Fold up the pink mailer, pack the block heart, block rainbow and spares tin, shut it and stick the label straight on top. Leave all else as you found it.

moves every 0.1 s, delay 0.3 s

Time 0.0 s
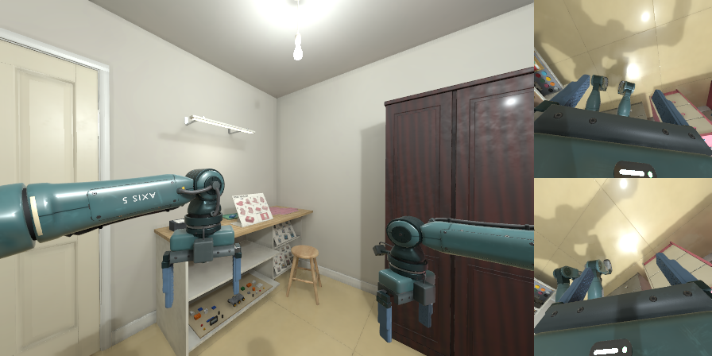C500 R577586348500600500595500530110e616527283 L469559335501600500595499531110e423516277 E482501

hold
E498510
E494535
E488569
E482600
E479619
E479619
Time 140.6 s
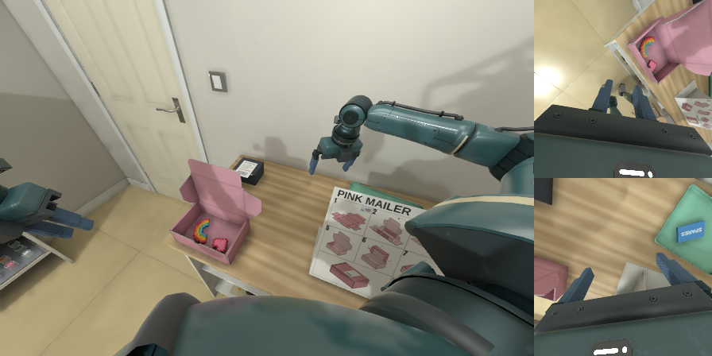C542 R551597366497599517599501516110e610543306 L401583300521594527593472525036e369547216 E475542

R550542507
R548543504
R546544502501499500500
R541542501
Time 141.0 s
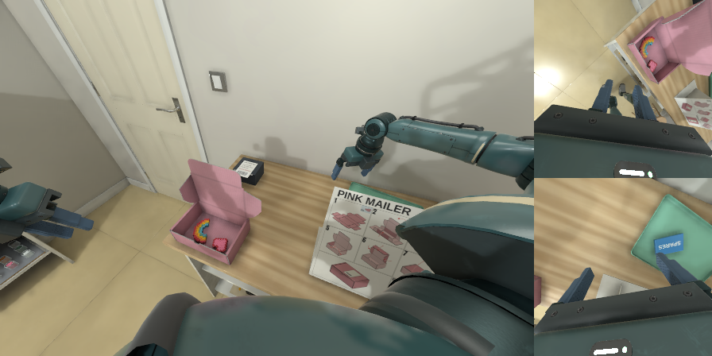C542 R578612374496599517598501519110e615543300 L401583300521594527593472525036e369547216 E475542

R539541500
R539540500
R537536500
R524523500
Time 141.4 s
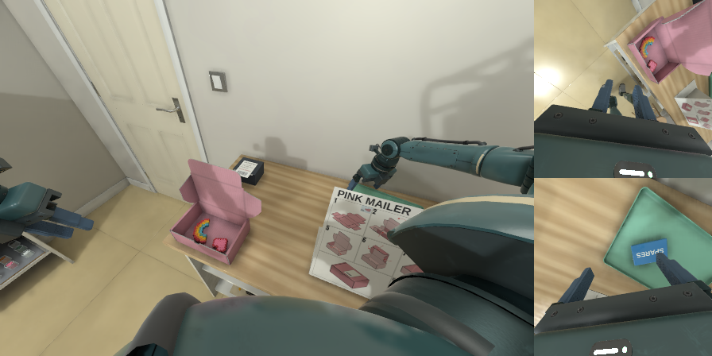C542 R597631375496598517598501520110e615545299 L401583300521594527593472525036e369547216 E475542

hold
hold
hold
hold
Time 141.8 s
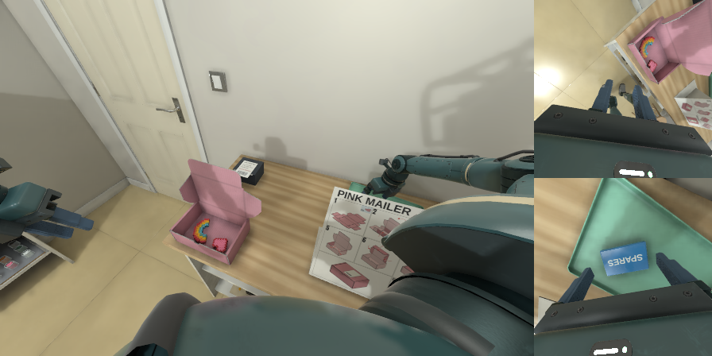C542 R612645375496599517598501520110e612550302 L401583300521594527593472525036e369547215 E475542

hold
R501509502e495503506
R501518504
R500521504
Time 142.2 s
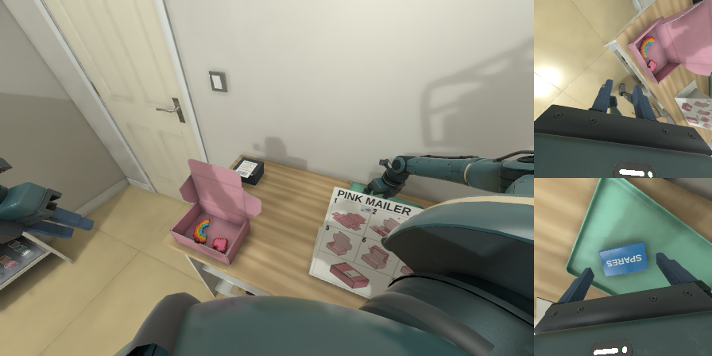C542 R612645375496598517598500520110e612550302 L401583300521594527593472525036e369547215 E475542

R500520501
R500512500
hold
R500500500
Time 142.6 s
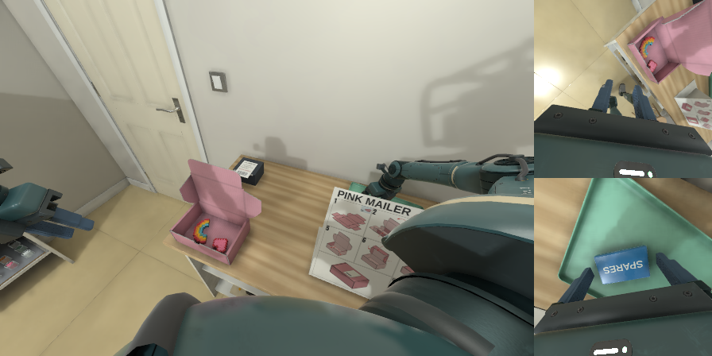C542 R612651376496598517598501520110e609554305 L401583300521594527593472525036e369547215 E475542

hold
R500500500500500500496
hold
R500500500500500500496
hold
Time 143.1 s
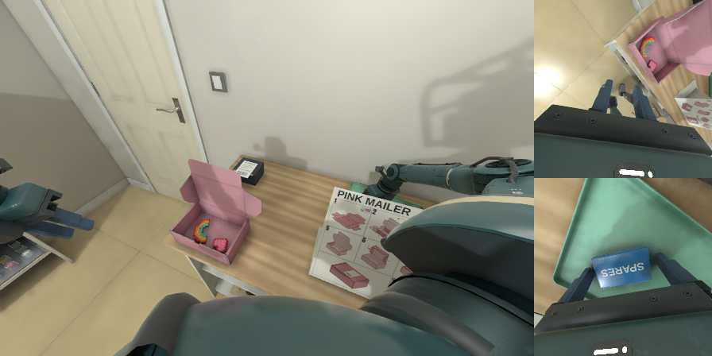C542 R612654376496598517598500520110e608556306 L401583300521594527593472525036e369547215 E475542

R500500500500500500496
hold
R500500500500500500496
hold
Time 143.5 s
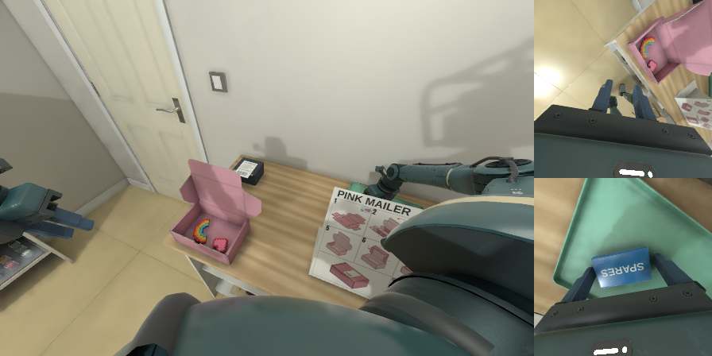C542 R612654376496598517598500520099e608556306 L401583300521594527593472525036e369547215 E475542

R500500500500500500496
hold
R500500500500500500496
hold
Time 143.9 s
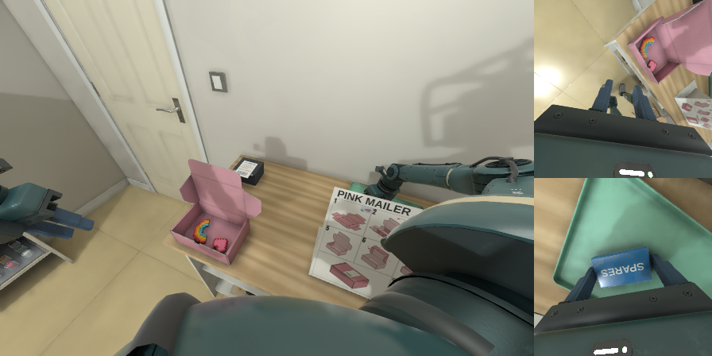C542 R612654376496598517598500520091e608556306 L401583300521594527593472525036e369547215 E475542

R500500500500500500496
R500500500500500500505
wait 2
R497478500
R492458499
R479453498
R464460498
R456462501499501500500
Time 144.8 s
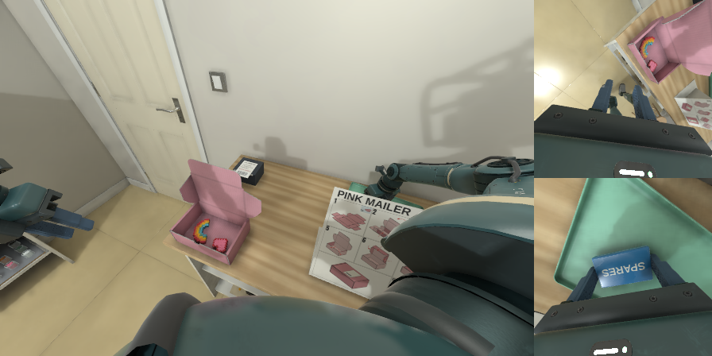C542 R611651376496598517598500521089e609554305 L401583300521594527593472525036e369547215 E475542

R455461503499503500500
R452459504500505500500
R449457503500505500500
R448458500500505500500
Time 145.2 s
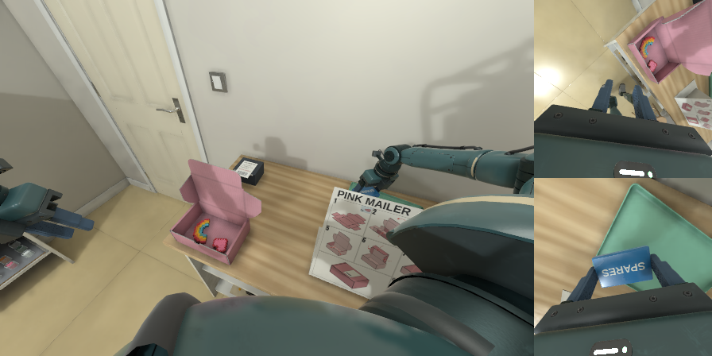C542 R598633376497598517598500520089e614546300 L401583300521594527593472525036e369547215 E475542

R449460497499506500500
R448462491499506500500
R446465485500506500500e489495516
R445469478500506500500e488495515
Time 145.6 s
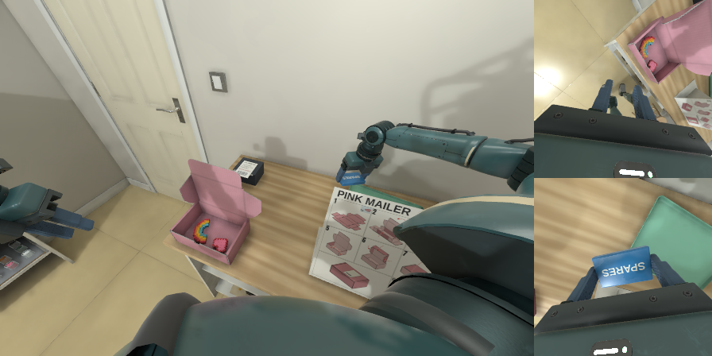C542 R577615377498598518599500512089e613544302 L401583300521594527593472525036e369547216 E475542

R446472474500507500500
R446476469499507500500
R447479465499506500500
R447482462499506500500
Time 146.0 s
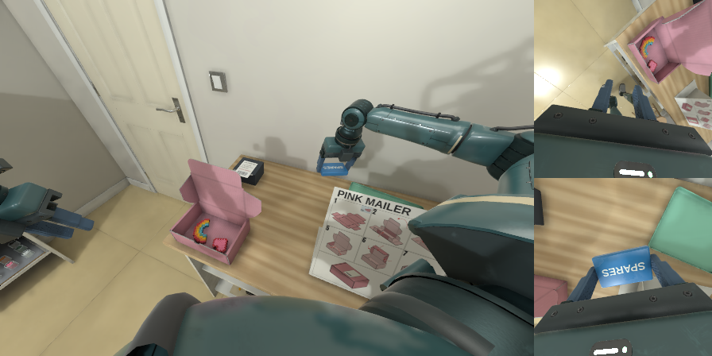C542 R558601373500598518600500504089e608543308 L401583300521594527593472525036e369547216 E475542

R448484462500507501500
R448487462500507501500
R447490463499507500500e456497528
R444496464499508500500
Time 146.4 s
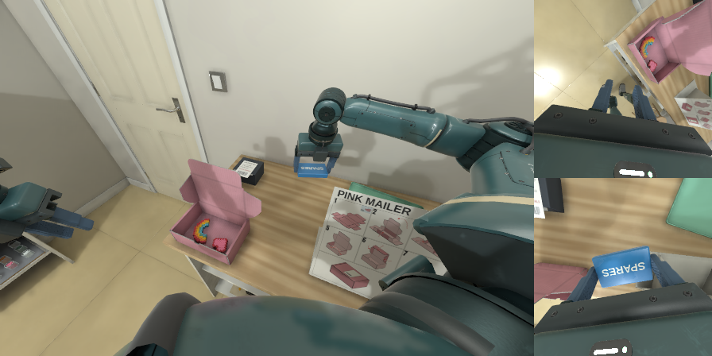C542 R535591359501598518600500495089e600543317 L401583300521594527593472525036e369547216 E475542

R442502467500508500500
R442512475500509500500
R442521484500510500500
R445532496500509501500
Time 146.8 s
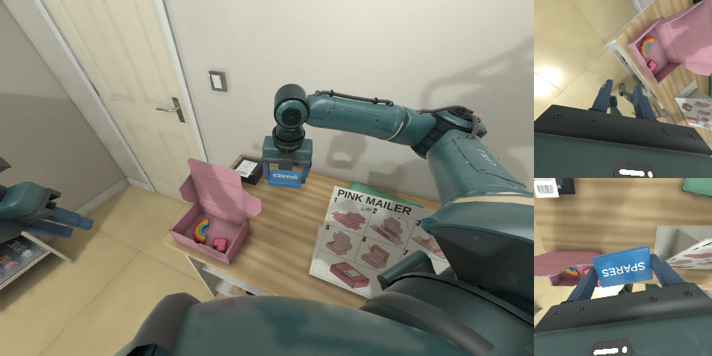C542 R512585343503598517599500484089e581542328 L401583300521594527593473525036e369547216 E475542

R451542506500508501500
R458548514500507501500e462519498
R464549517500505501500
R470548518
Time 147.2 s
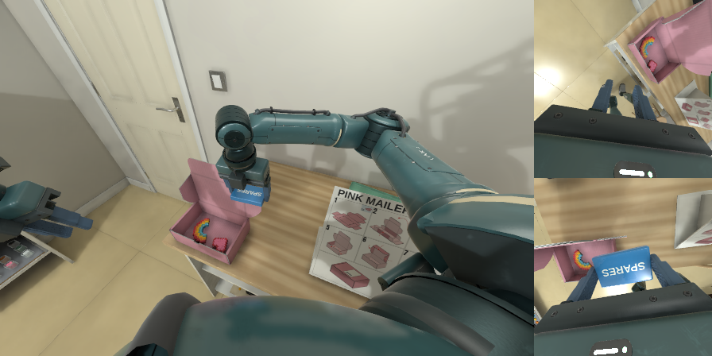C542 R485593333506598517595499470089e556547335 L401583300521594527593472525036e369547216 E475542

R473548517
R474547518
R475547517
R486547512e481518489
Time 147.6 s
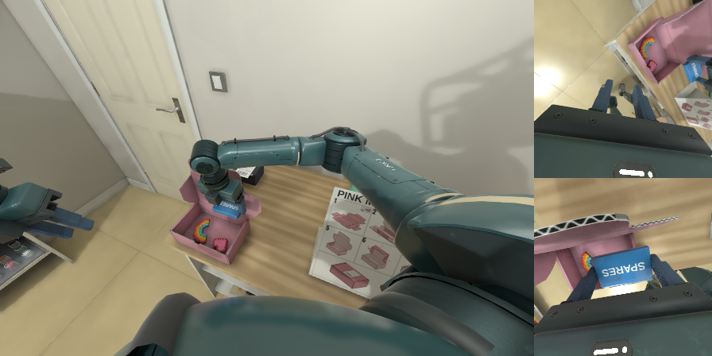C542 R469614339507598516593499463089e540556333 L401583300521594527593472525036e369547216 E475542

R496547508501500501500e491519490
R502546506e495520491
R503543504e495519490
R502534503e495515491
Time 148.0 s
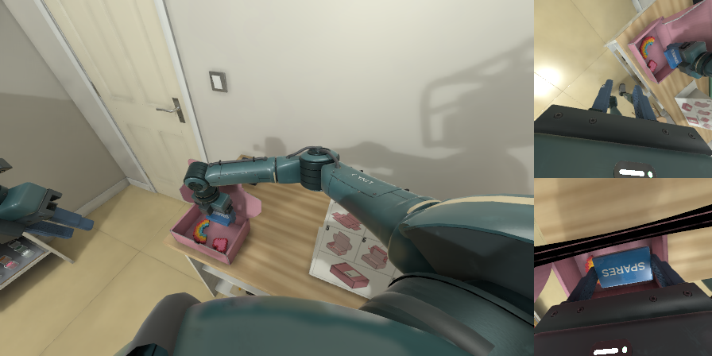C542 R459634344507598516593499463089e529565328 L401583300521594527593472525036e369547215 E475542

R501523501e496509494
R500511500e498505497
hold
hold
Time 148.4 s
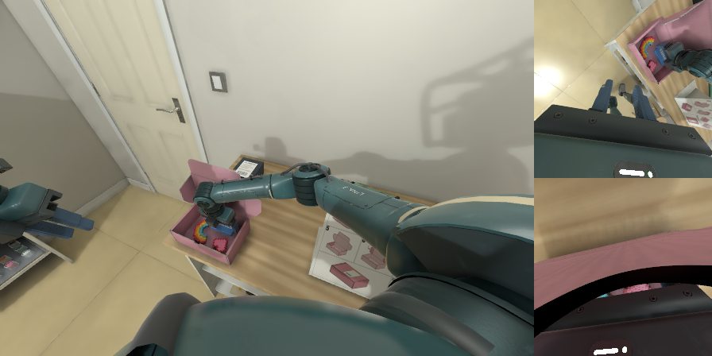C542 R459652346507598516593500463089e526573324 L401584300521594527593472525036e369547215 E475542

hold
hold
R500500501500500500510
R500500501500501500509
R500500500
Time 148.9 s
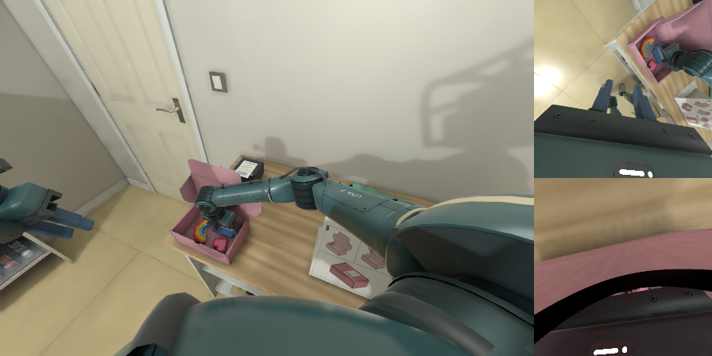C542 R459654346506598517593500463089e525574323 L401583300521594527593472525036e369547215 E475542

hold
R500497500
R500477499
R500455498
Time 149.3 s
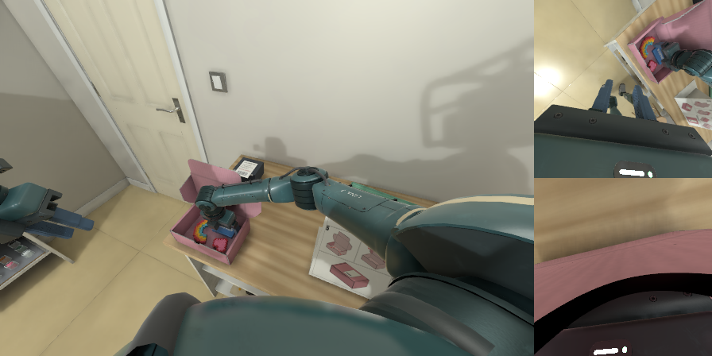C542 R459654346506598517593500462098e525574323 L401583300521594527593472525036e369547215 E475542

R501443496
R503444493500499501500e514474514
R509449487502500503500e522475514
R517452481504500505500
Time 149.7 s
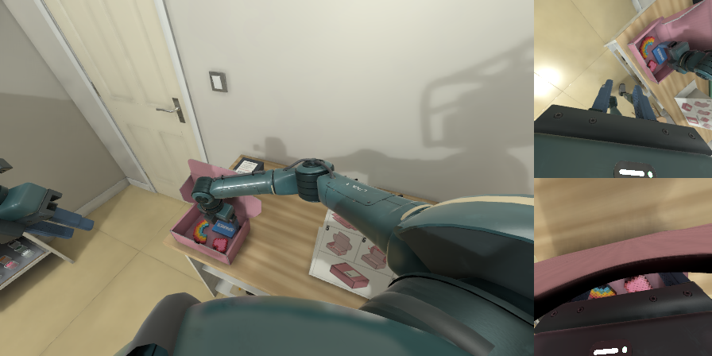C542 R459642346506598517593501462098e528570326 L401583300521594527593472525036e369547215 E475542

R522455480505497506500
R524458483504493506500
R526462489502489507500
R528463494501484507500
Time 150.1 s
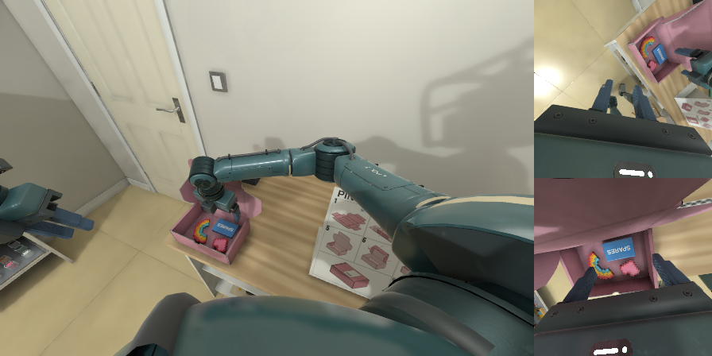C542 R463622341502598520593506463098e537560331 L401584300521594527593472525036e369547215 E475542

R529464497502482507500e550481499
R529464496502481507500
R529464496501481507500
R529465496501481507500
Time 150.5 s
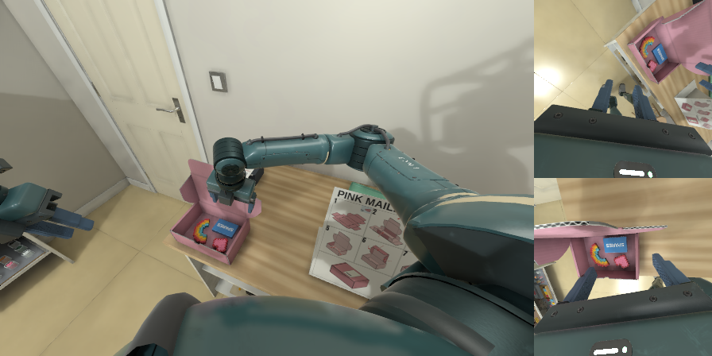C542 R475603336486596524596519481098e555554334 L401583300521594527593472525036e369547215 E475542

R529464496501481507500
R527467496501483507500
R517479498501489504500
R505492500
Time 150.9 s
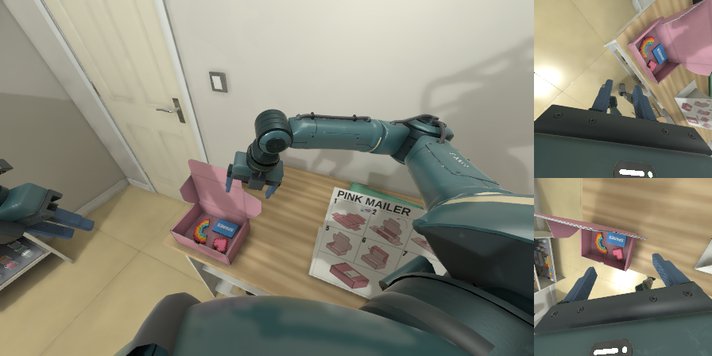C542 R487588334469593520595530509098e576547330 L401584300521594527593472525036e369548215 E475542

R499499500
hold
hold
B500502498
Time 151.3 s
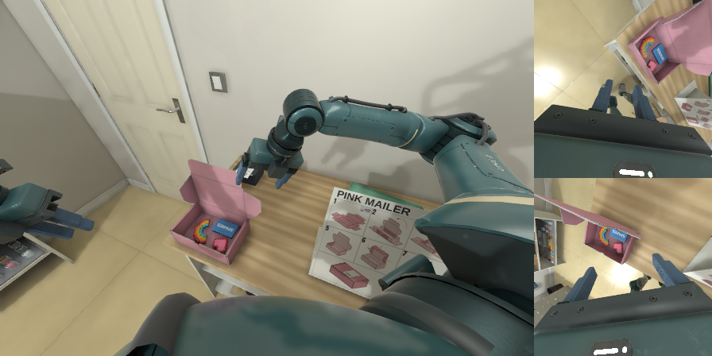C542 R493581333462591516592534522098e588544325 L401584300521594527593472525036e369548215 E475542

B500506493
B501510488
B501514484
B501518480
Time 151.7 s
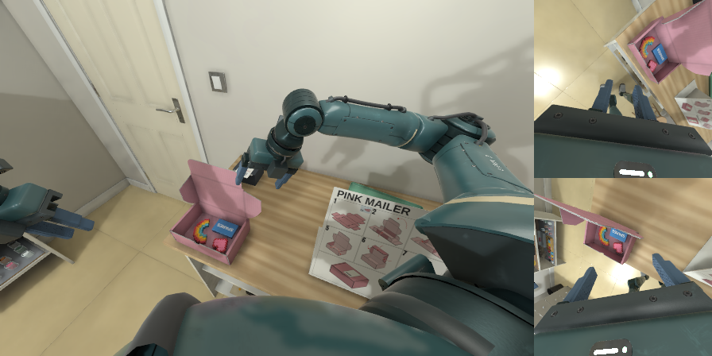C542 R493581333462591516592534521098e588544325 L401584300521594527593472525036e369548215 E475542

B501522475
B502525471
B502528467
B502531464
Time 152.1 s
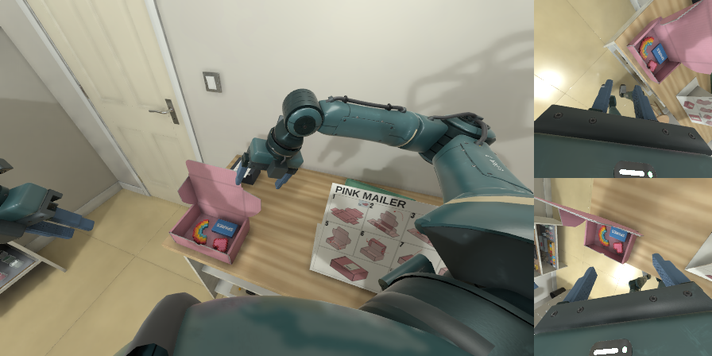C542 R493581333462591516592534521098e588544326 L401584300521594527593472525036e370548215 E475542

B502534462
R500500500 B503536459
B503537457
B503538456
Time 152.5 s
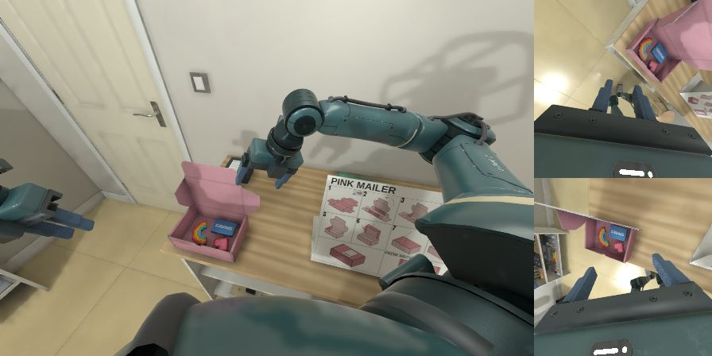C542 R493581333462591516592534521098e588544327 L401584300521594527593472525036e371548214 E475542

B503539455
B503539455
B503539454
B503538456
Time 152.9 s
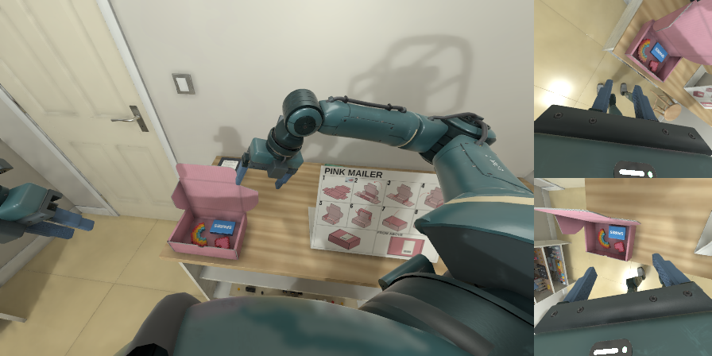C542 R493581333462591516592534521098e588544325 L401584300521594527593472525036e369548215 E475542

B503537457
B503536459
B503534461
B503532463
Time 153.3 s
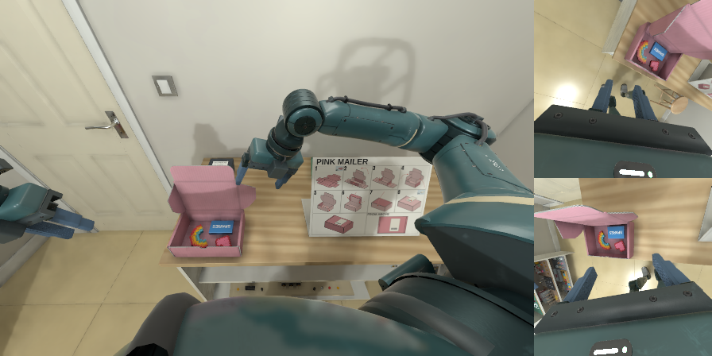C542 R493581333462591516592534521098e588544327 L401584300521594527593472525036e371548214 E475542

B502529466
B502526469
B501523474
B501519478
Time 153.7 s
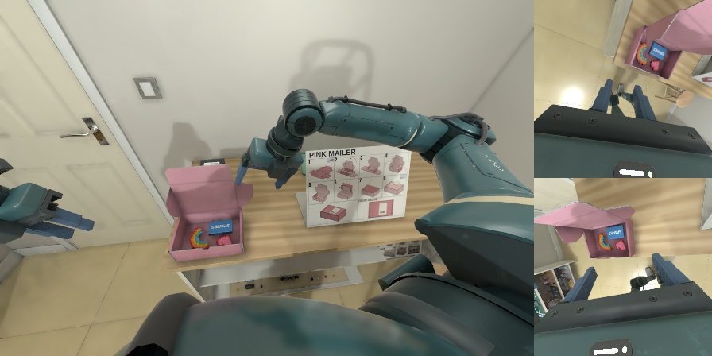C542 R493581333462591516592534521098e588544327 L401584300521594527593472525036e371548214 E475542

B501515483
B501511486
B500508491
hold
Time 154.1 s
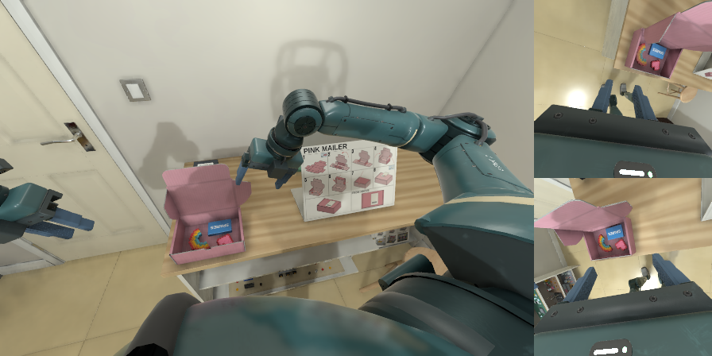C542 R493581333463591516592534521098e588544326 L401584300521594527593472525036e370548215 E475542

hold
hold
hold
hold
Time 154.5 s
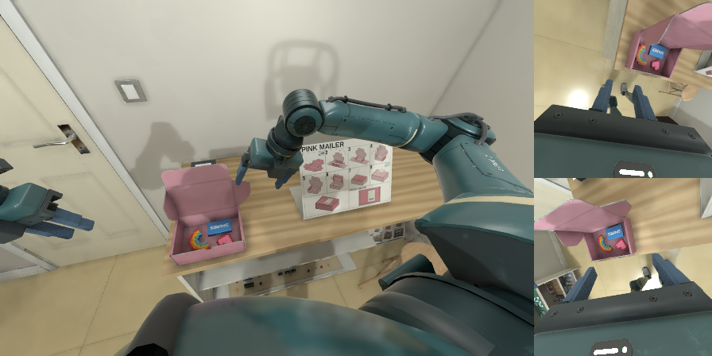C542 R493581333463591516592534521098e588544325 L401584300521594527593472525036e369548216 E475542

hold
R500501500 L500501500
R500505500e500505500 L500505500e500505500
R500511500e500511500 L500511500e500511500
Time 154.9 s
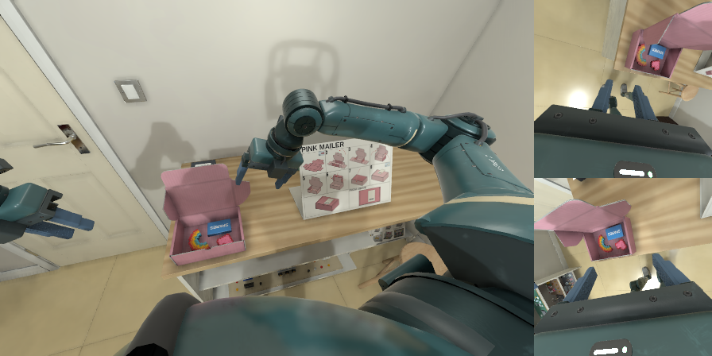C542 R493581333463591516592534521098e588544325 L401584300521594527593472525036e369548216 E475542

R500517500e500517500 L500517500e500517500
R500521500e500520500 L500521500e500520500
R500526500e501524500 L500526500e500523499
R500527500e501525500 L500527500e500524499
